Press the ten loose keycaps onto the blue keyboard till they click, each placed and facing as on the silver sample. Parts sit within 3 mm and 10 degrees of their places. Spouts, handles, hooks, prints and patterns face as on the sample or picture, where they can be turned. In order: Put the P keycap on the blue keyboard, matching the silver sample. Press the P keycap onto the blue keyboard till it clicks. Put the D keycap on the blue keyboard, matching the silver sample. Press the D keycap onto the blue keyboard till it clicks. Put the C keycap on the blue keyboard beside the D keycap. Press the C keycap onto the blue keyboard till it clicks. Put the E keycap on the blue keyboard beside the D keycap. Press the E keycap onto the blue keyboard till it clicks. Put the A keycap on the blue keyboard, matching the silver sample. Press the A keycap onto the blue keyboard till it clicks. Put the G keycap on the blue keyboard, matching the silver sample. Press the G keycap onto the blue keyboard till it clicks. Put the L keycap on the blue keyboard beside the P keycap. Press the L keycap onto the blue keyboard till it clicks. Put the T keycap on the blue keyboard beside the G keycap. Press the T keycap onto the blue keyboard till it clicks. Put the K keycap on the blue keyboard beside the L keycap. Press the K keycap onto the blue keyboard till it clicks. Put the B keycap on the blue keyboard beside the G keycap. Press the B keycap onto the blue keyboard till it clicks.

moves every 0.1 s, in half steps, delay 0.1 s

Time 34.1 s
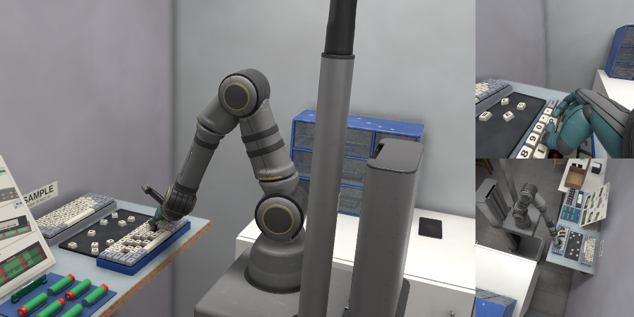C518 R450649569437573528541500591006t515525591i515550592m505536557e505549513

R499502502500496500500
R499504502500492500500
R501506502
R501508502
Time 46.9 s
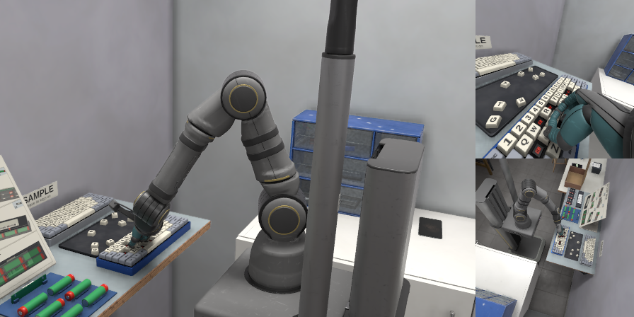C518 R441651538451586515534503594000t515533590i516542591m506537558e504549506

hold
R501500502
R501490502
R501480502t500499500i500501500m500500501
R499476502t500494500i499508500m500500502
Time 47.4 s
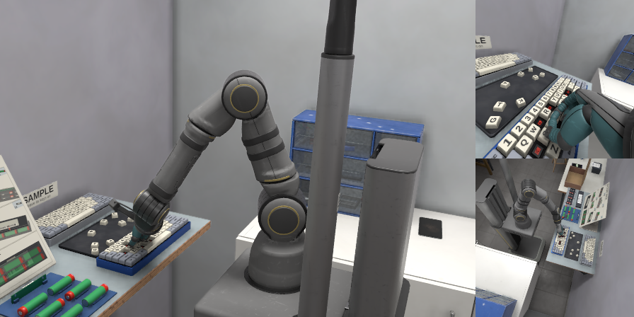C518 R441650538452586514534503594000t515533590i516543591m506537558e505548506

R498480515t500490500i499513500
R495486533501498502500i499511500m499500502
R492488560504496505500m499500503
R488488582505494509500
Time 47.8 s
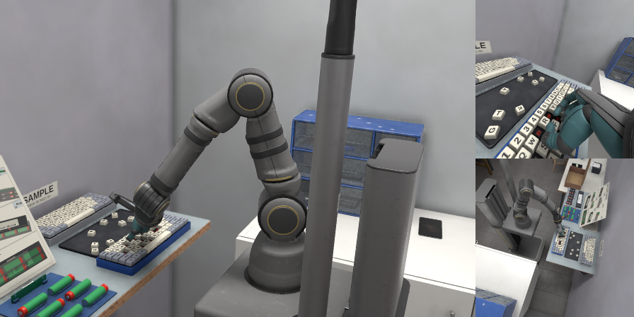C518 R441647544451586514533503594009t515524590i515555591m505537561e508547507

R486490604505494509500m500500502
R483494617505494509500
R484498625505494509500
R484502625505492509500
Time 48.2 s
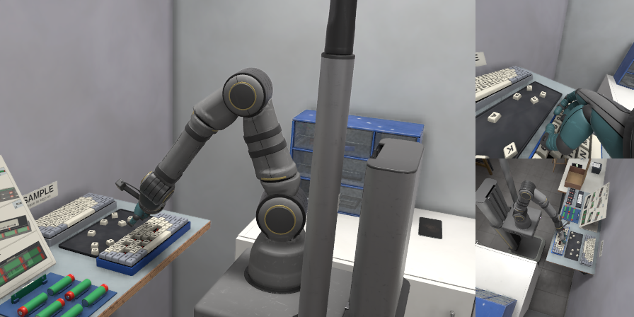C518 R437645564445582515529502596010t515523590i515556591m505537562e505549511

R485510616507492510500
R488518603507494510500
R489528578504496507500
R492530554502496506500
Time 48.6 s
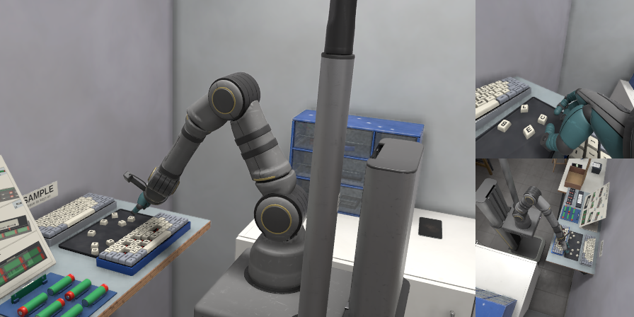C518 R435648583440579515525500597010t515523590i515556591m505537562e498553519

R496522530
hold
R499502502
hold
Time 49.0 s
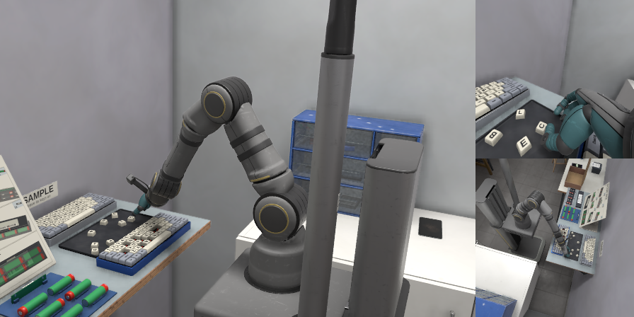C518 R435651587439578515524500597010t515523590i515556591m505537562e496555522

hold
R490506501500502500500
R482514503
R476520503502504499500
R478520504
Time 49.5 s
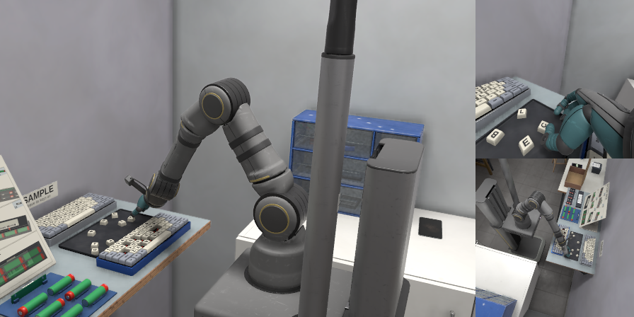C518 R432653587439578515525500597010t515523590i515556591m505537562e493557522

R486518502
R494514502t500503500i500498500
R499510502t500505500i500495500
hold
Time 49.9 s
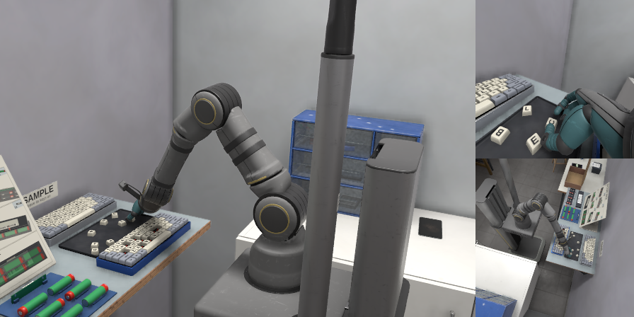C518 R430656587439578517526499597009t515525590i515555591m505537562e490559523

R498502501i500495500
Rt500499500i500497500
Rt500499499i500498499m500500499
Rm500500497
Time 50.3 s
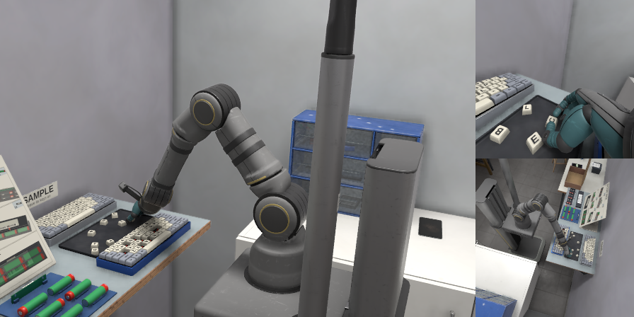C518 R430656587439578517526499597005t515526591i515551592m505537562e490559523

Rt500502499i500498499
R501498502m500500497
R500484500
R499468498m500500498
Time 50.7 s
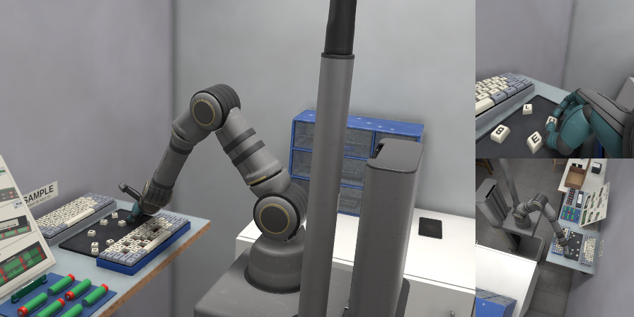C518 R430656587439578517526499597005t515526590i515551592m505537559e490559523

R503450489500502500500
R510442476
R515452452500506500500
R523470433500508500500
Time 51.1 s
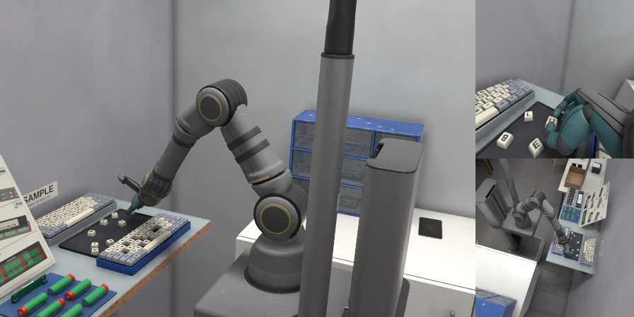C518 R431647584439577517527499596005t515526590i515551592m505537557e496553518

R528490415500508500500
R532498406500508500500
R534500401500510500500
R534500399499510498500
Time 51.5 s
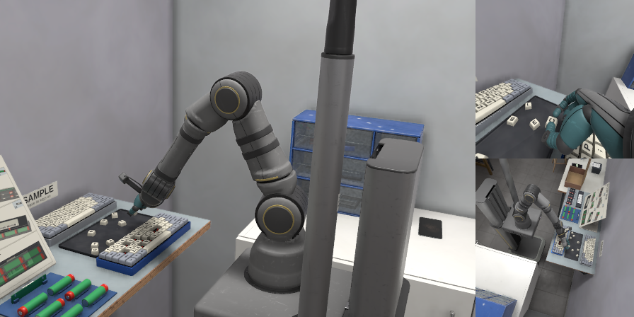C518 R436645569440577521532499595005t515526590i515551592m505537557e503549511

R533502397499510498500
R534502399499508498500
R532504406500508500500
R528508417500508500500
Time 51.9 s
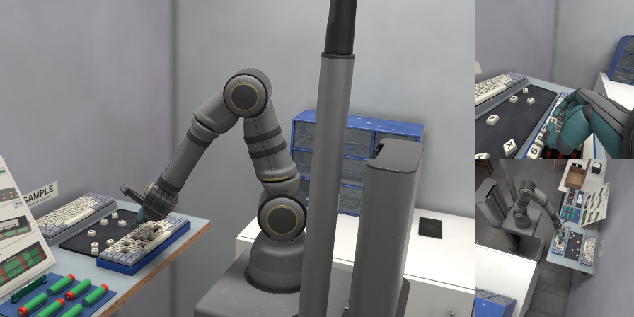C518 R443645550442578525538499593005t515526590i515551592m505537557e508547506

R519512436500508500500
R513516457
R506516477
R504514493
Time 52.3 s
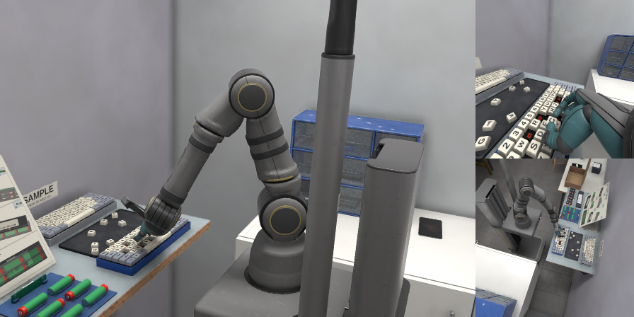C518 R446647539443577527541499591005t515526590i515551592m505537557e506548504

R500510500
hold
hold
hold
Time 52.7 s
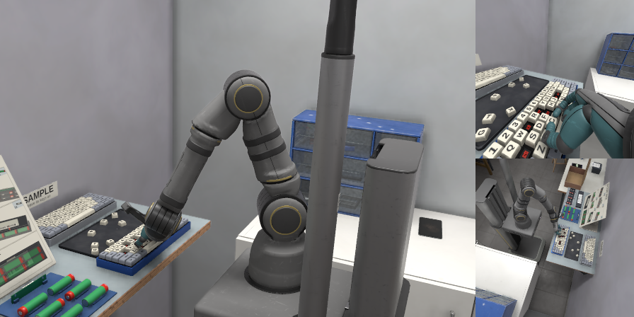C518 R446649538443577527541499591005t515526590i515551592m505537557e505548504

R501502502500496500500
R501504502500492500500
R501508502500492500500
R499508502
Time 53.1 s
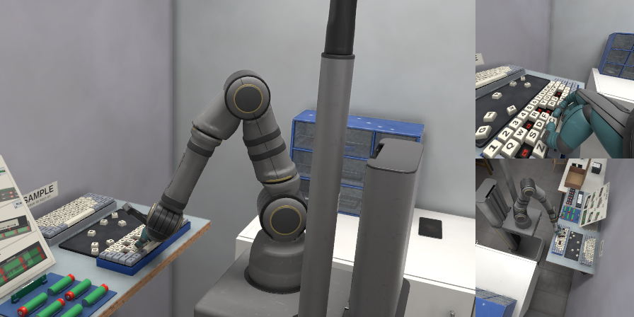C518 R447650538442577525538499592005t515526590i515551592m505537557e505548504

R499508502
hold
Rt500501500i500499500
Rt500499500i500501500
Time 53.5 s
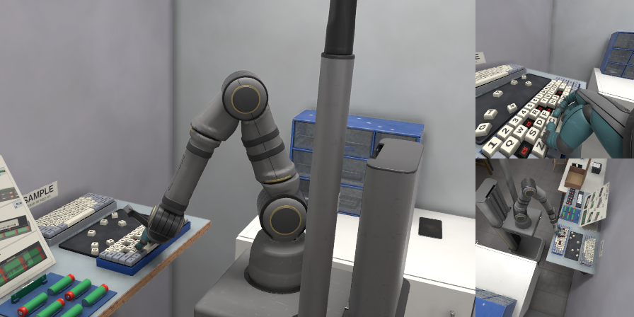C518 R446651538442577525538499593005t515526590i515551592m505537557e504548504

Rt500498500i500502500
Rt500497500i500503500
Rt500499500m500500502
Rm500500504
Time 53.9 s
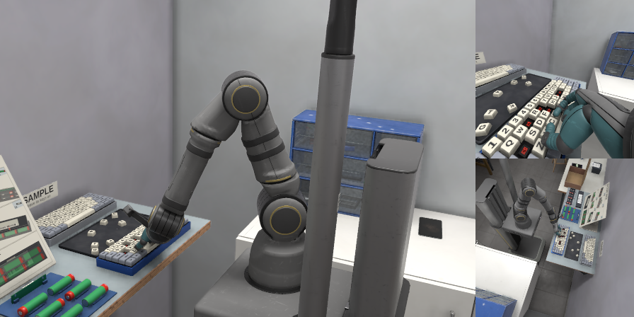C518 R446651538442577525538499593008t515524590i515553592m505537558e504548504

R501498502499500498500
R499496502496500495500t500502500i500497500m500500503
R499492502493500490500t500505500i500495500
R497492505487500485500i500495500
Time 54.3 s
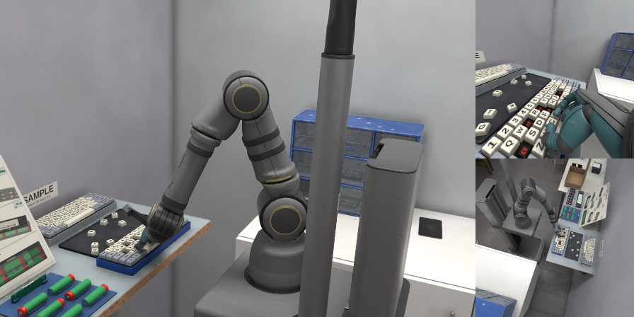C518 R446650538444580523538499593005t515526590i515551592m505536562e505548504

R497494505487500483500i501495500
R497496505487500485500i501495500
R499498502493500490500t500502500i501495500
R499502502t500503500i500495499
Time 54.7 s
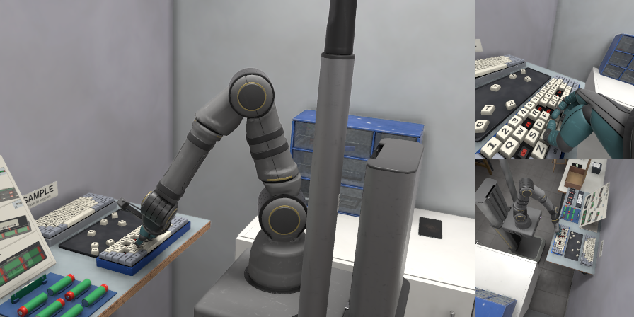C518 R446649538452586517538503593000t515530590i516545592m505536562e508547505

R499506502t500504500
R499508502498500501500t500504500
R501508502t500504500i500499500
R501508502t500502500
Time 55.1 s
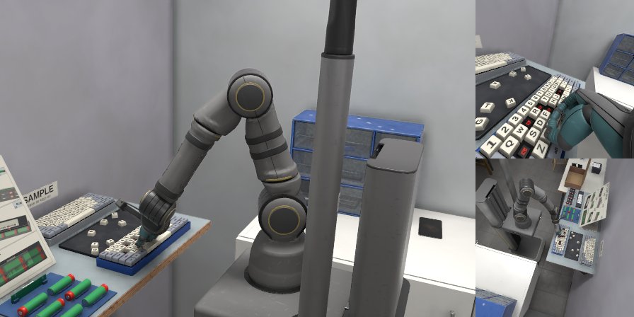C518 R446651539452586516538503593000t515533591i516543592m505536562e507548505

R501510502t500501499i501497499m500500499
R500514500t500501499i501497498m500500498
Rm500500497
R498510501
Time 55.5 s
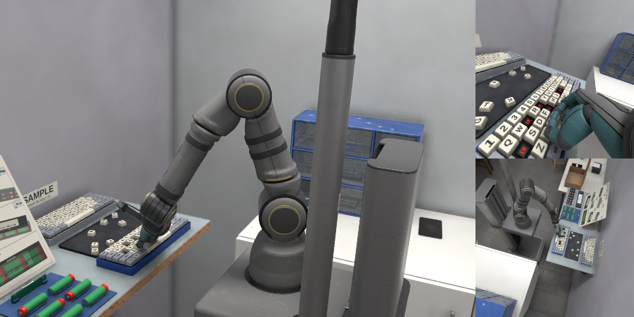C518 R446651539452586516538503593000t516533590i517543591m505537560e506548505

Rm500500498
Rm500500498
hold
R498508501
R498500501
R498490501i500498500
R498482501t499499500i499501500m500500501
